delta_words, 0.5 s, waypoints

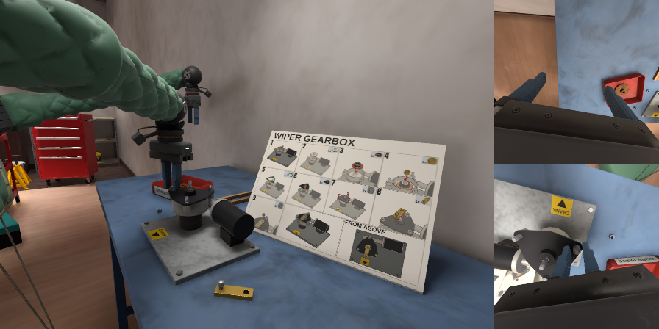R -198 205 631, 0 100 -1, -88 0 48, 22. L -259 59 1185, 0 100 0, 44 0 -90, 110. Camera 1183, 1 22 98, 100 -3 0

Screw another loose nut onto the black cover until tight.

R right 0 ccw 62 L right 0 tipaway 0
